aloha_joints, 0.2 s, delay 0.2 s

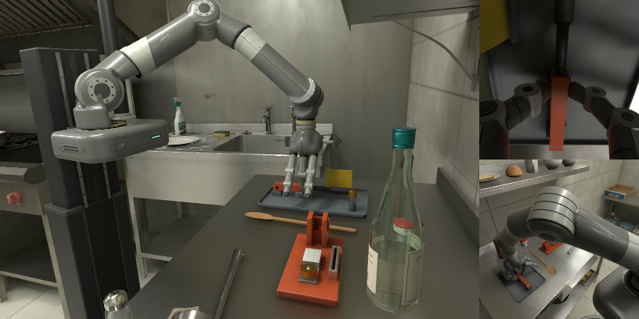R joints -62 55 -39 92 26 56 73, 549 337 47, 1 -3 -100, 17 -99 3, 14, tips 0 -20 176, 30 123 158, 0 18 178, -30 123 158. Torso joints 884. Camera 902 -577 389, -53 81 -25, 84 53 -5
[-1.089, 0.968, -0.674, 1.608, 0.453, 0.981, 1.275, 0.09, 0.000, -0.020, 0.176, 0.030, 0.123, 0.158, 0.000, 0.018, 0.178, -0.030, 0.123, 0.158, 0.884]

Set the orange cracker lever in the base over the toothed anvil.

[-1.100, 0.920, -0.705, 1.619, 0.411, 1.029, 1.286, 0.00, 0.000, 0.006, 0.163, 0.030, 0.110, 0.168, 0.000, -0.024, 0.155, -0.030, 0.111, 0.168, 0.884]
